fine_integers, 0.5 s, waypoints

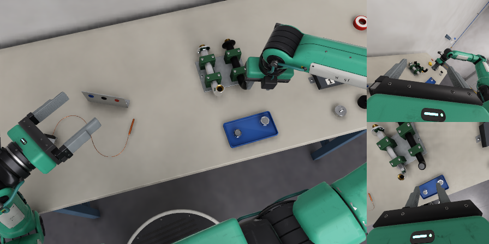R 440 -419 167, 6 0 -100, -42 -91 -3, 44. L 446 32 388, 42 -90 -9, -83 -42 36, 110. Camera 153 -76 963, 31 -13 -94, -38 -92 0
43956,-41950,16726,-30544,6657,-946,4397,44608,3245,38809,16789,-6806,12121,11000

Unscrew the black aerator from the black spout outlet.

44123,-41773,15367,-30685,6728,68,4397,44568,3164,38835,16775,-6819,12124,11000
